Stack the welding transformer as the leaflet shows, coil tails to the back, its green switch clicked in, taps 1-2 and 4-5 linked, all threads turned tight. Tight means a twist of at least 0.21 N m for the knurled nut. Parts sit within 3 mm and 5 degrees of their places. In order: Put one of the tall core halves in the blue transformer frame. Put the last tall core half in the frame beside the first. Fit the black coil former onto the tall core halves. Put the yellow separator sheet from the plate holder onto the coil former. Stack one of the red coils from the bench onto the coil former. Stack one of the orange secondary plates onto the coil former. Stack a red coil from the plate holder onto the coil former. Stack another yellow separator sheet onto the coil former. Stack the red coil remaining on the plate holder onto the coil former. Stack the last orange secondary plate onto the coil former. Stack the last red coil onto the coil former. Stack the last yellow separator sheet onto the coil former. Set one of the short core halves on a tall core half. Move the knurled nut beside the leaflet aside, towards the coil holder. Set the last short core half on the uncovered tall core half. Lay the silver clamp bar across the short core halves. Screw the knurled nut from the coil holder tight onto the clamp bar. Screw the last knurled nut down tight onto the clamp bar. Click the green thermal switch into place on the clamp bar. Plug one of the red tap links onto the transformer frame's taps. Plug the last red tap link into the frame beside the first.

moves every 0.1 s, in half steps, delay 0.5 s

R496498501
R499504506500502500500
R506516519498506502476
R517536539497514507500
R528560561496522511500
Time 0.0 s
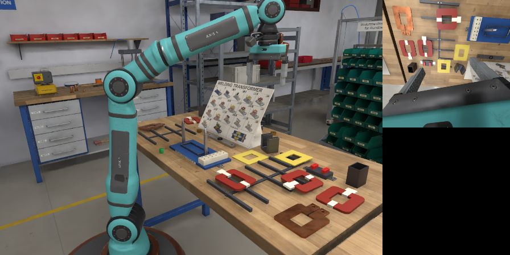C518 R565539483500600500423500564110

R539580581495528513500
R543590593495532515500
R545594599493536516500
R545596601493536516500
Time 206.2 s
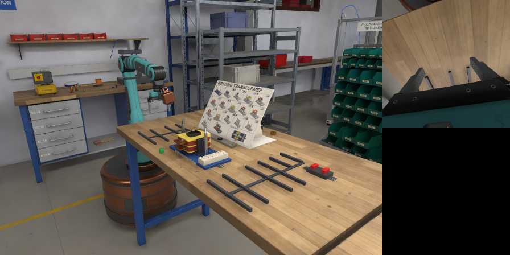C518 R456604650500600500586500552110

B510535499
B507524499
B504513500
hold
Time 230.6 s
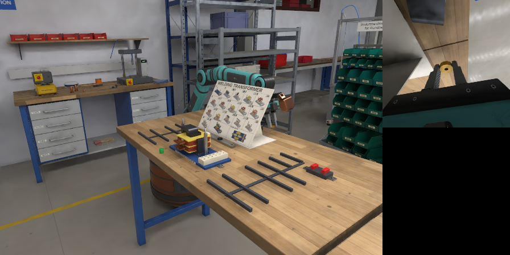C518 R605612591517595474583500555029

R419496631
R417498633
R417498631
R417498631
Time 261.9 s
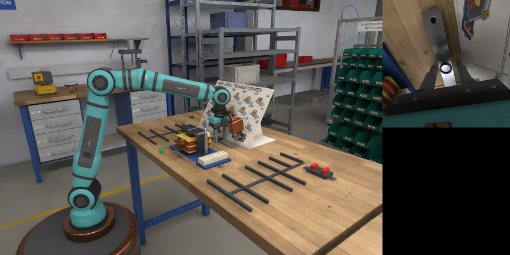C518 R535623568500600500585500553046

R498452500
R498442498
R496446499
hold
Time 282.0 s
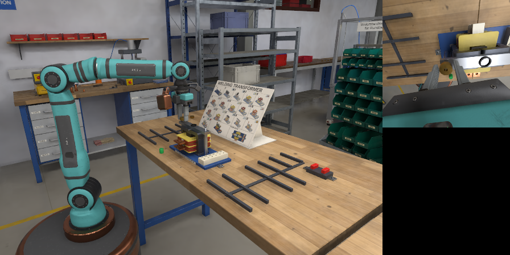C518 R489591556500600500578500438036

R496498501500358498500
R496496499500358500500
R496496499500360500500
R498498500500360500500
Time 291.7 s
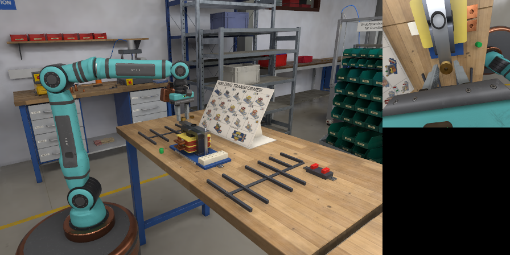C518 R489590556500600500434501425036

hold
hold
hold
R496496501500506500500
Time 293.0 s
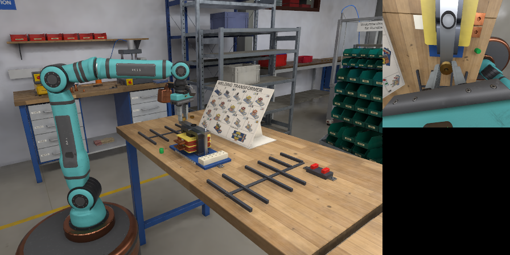C518 R489591556500600500422500437027

R500496502502644498500
R500496502502644498500
R500496502500642498500
R500496502500642498500
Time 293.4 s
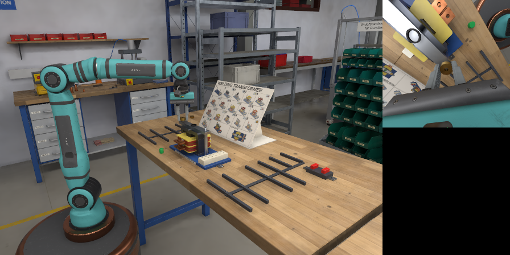C518 R489591556500600500401500515027

R502496502500642498500
R502496500500642498500
R502496500500642498500
R502496500500642498500
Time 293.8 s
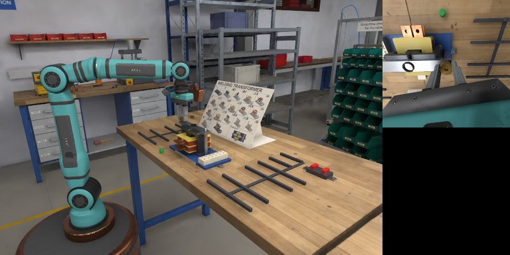C518 R489591556499600500445500584027

R502496500500644498500
R502496500500644498500
R502496498500642498500
R502496498500642500500
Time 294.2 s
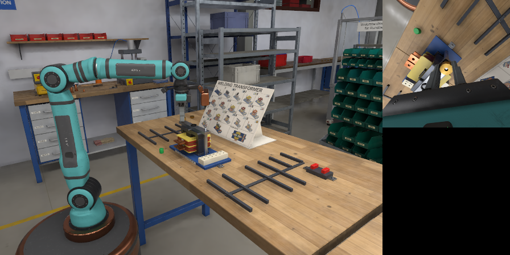C518 R489591556499600500524500597027

R502496498500642500500
R500496498500642500500
R500496498500642500500
R500496498500642500500
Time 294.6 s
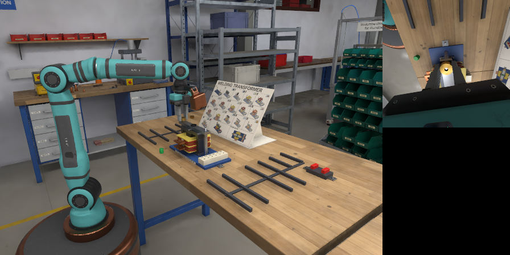C518 R489591556500600501588500547027

R500496498500640500500
R498494498500624500500
R498494498500602500500
R498494498500564500500
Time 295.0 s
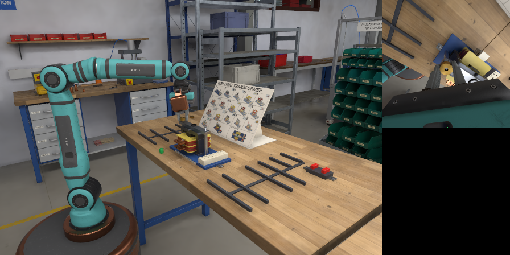C518 R489591556500600500594500466027

R498494498500532500500
hold
hold
hold
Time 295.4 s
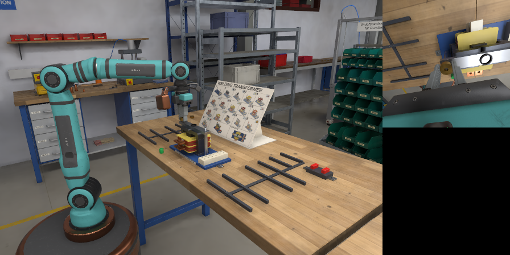C518 R489591556501600500546500411027

R498494498500500500510
R498494498500500500509
hold
hold
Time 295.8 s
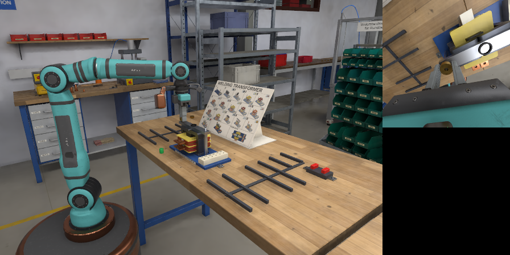C518 R489591556501600500534500406027

R496498501500496500500
R496498501500472500500
R496498501500444500500
R498498500500408500500
R498498498500382500500
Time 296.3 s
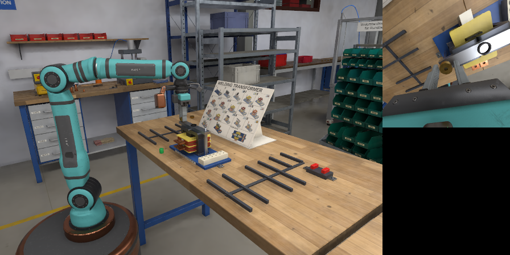C518 R489590556500600500534500406036

R498498498500366500500
R496498499500360500500
R496498501500360498500
R498496500500360498500
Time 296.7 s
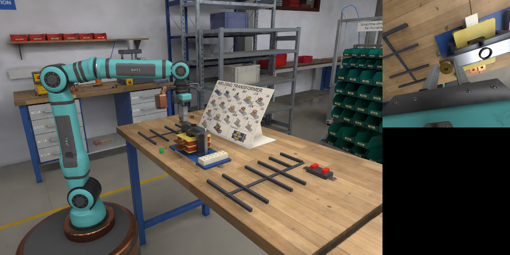C518 R489590556500600500558500418036

R498496500500360498500
R498496498500358498500
R496498499500358498500
R496498499500360498500
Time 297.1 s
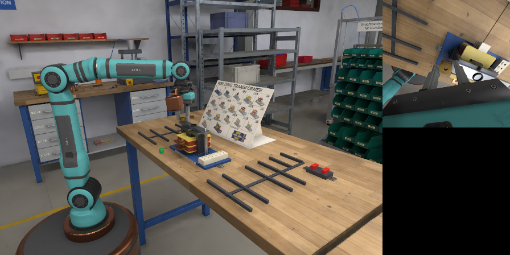C518 R489591556500600500599500485036

R496498501500360500500
R498498500500360500500
R498498500500358500500
R498496498500360500500
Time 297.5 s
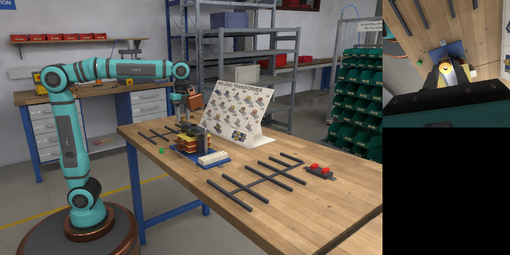C518 R489590556500600500577500563036

R496496499500360500500
R498496500500360500500
R498498500502358500500
R498498500502358500500
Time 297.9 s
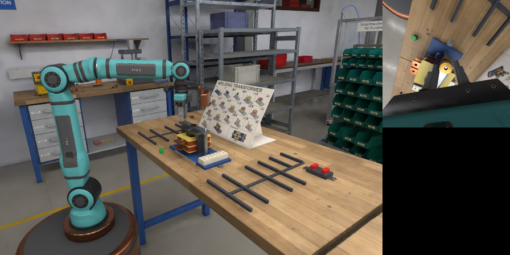C518 R489591556500600500505500600036

R498498498500360500500
R496498499500360500500
R496498501500360500500
R496498501500360500500
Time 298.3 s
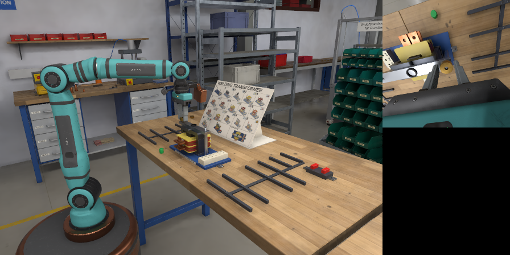C518 R489590556500600500430500571036

R498496500500360500500
R498496498500362500500
R498498498500378500500
R498498498500400500500
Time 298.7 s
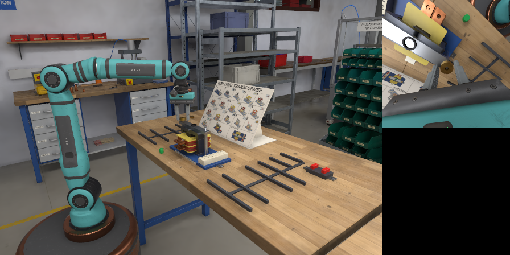C518 R489591556500600500400500496036

R498498500498438500500
R498496500498470500500
hold
R496498501500498500464
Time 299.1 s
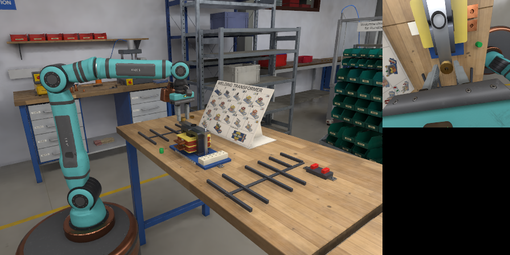C518 R489590556500600501434501425036

hold
hold
hold
R498498500500506500500
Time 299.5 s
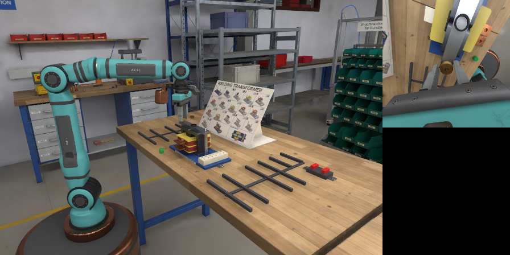C518 R489590556500600500457500410036

R498498500500528500500
R498498500500558500500
R498498500500592500500
R498498500502618500500
R498498500502634500500
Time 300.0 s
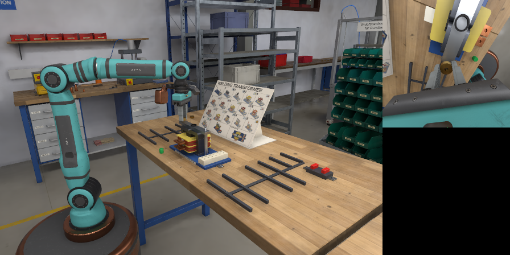C518 R489590556500600500457500410027

R498498500500640500500
R498498502500642500500
R498498502500644498500
R498498502500644498500
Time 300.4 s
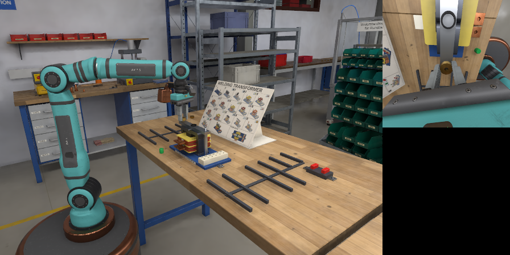C518 R489590556500600500422500437027

R500498502502642498500
R500498502502642498500
R500498502500642498500
R500498502500642498500
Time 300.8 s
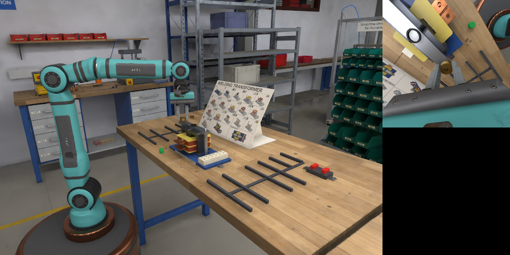C518 R489591556500600500401500515027

R502498502500642498500
R502498500500642498500
R502496500500644498500
R502496500500644498500
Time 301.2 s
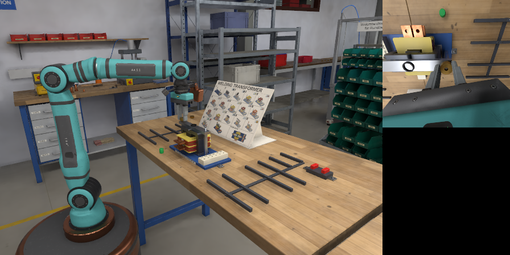C518 R489591556499600500445500583027

R502496500500644498500
R502496500500642498500
R502496498500642498500
R502496498498642500500
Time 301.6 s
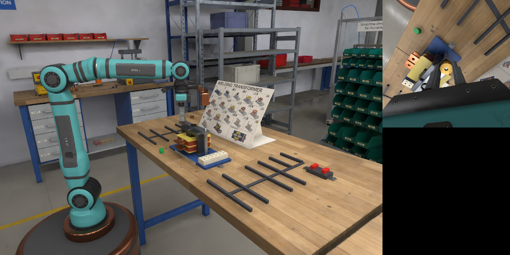C518 R489591556499600500524500597027

R502496498498642500500
R500496498498642500500
R500496498500642500500
R500496498500642500500
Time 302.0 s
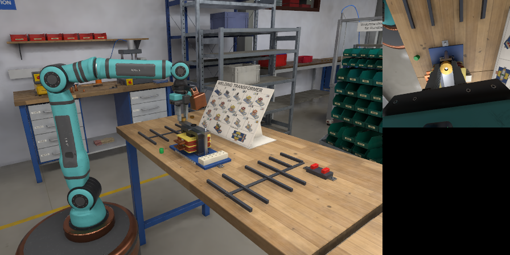C518 R489591556500600501588500547027

R500496498500640500500
R498496498500624500500
R498496498500602500500
R498496498500564500500
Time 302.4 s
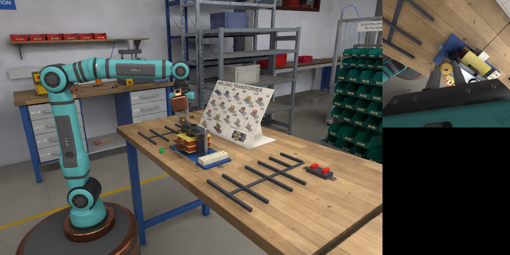C518 R489591556500600500594500466027

R498496498500532500500
hold
hold
hold
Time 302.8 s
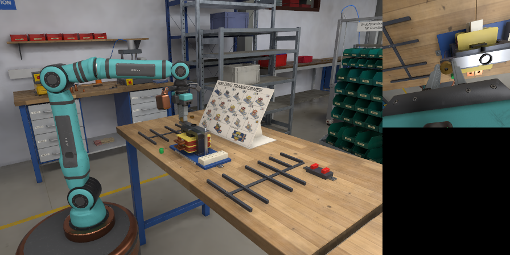C518 R489591556501600500546500411027

R498496498500500500510
R498496498500500500509
hold
hold
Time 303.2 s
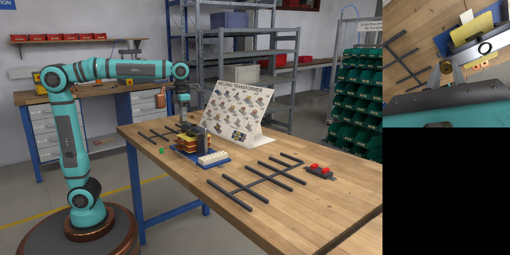C518 R489591556501600500534500406027

R496498501500496500500
R496498501500472500500
R496498501500444500500
R498496500500408500500
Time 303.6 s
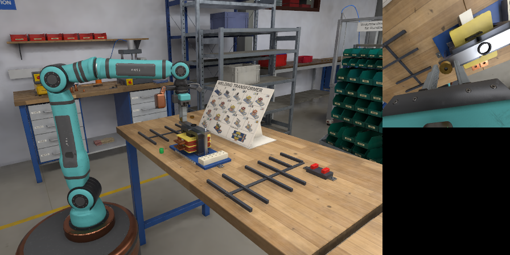C518 R489591556500600500533500406036

R498496498500382500500
R498496498500366500500
R496498499500360500500
R496498501500360498500
R498498500500360498500
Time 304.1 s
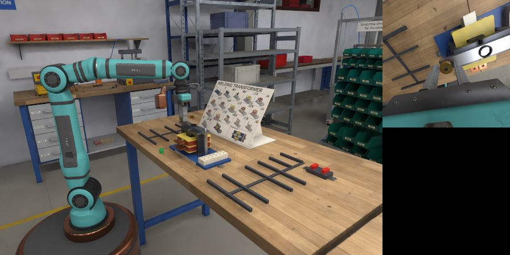C518 R489591556500600500551500414036

R498498500500360498500
R498498500500358498500
R496498499500358498500
R496496499500358500500
